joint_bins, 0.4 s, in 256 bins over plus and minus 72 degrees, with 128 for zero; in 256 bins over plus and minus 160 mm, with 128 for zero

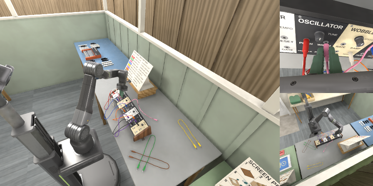R joints -42 48 67 0 82 -156, 492 302 110, -23 -20 -95, 32 -94 12, 9. Torso joints 461. Base. Camera 164 -660 1012, 37 66 -65, 88 -47 2

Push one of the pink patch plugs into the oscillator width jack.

128 130 127 128 127 128 0 128 128 128 128
